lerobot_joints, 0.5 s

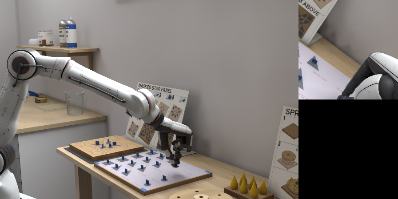R joints 54 16 99 34 40 -76, 530 -457 69, 11 -4 -99, 94 -32 12, 0, tips 22 56 176, 24 73 178, 9 62 96, -14 57 86, -30 57 77. Torso joints 411. Base. Camera -714 -1311 563, 78 61 -17, 61 -79 -3
{"j1.pos": 53.7, "j2.pos": 16.3, "j3.pos": 99.4, "j4.pos": 33.8, "j5.pos": 39.6, "j6.pos": -75.9, "grip.pos": 0, "thumb_x.pos": 21.7, "thumb_y.pos": 55.6, "thumb_z.pos": 175.9, "index_x.pos": 23.6, "index_y.pos": 72.9, "index_z.pos": 178.1, "middle_x.pos": 8.8, "middle_y.pos": 61.6, "middle_z.pos": 96.4, "ring_x.pos": -13.6, "ring_y.pos": 57.4, "ring_z.pos": 85.9, "little_x.pos": -29.6, "little_y.pos": 56.9, "little_z.pos": 77.4, "t1.pos": 411.3, "forward.pos": 0.0, "left.pos": 0.0, "turn_left.pos": 0.0}

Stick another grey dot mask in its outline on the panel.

{"j1.pos": 44.8, "j2.pos": 12.9, "j3.pos": 102.3, "j4.pos": 34.9, "j5.pos": 52.6, "j6.pos": -93.8, "grip.pos": 0, "thumb_x.pos": 22.7, "thumb_y.pos": 64.2, "thumb_z.pos": 173.2, "index_x.pos": 25.0, "index_y.pos": 63.8, "index_z.pos": 174.9, "middle_x.pos": 8.8, "middle_y.pos": 63.4, "middle_z.pos": 89.9, "ring_x.pos": -14.5, "ring_y.pos": 59.7, "ring_z.pos": 79.7, "little_x.pos": -30.3, "little_y.pos": 59.1, "little_z.pos": 72.2, "t1.pos": 411.2, "forward.pos": 0.0, "left.pos": 0.0, "turn_left.pos": 0.0}
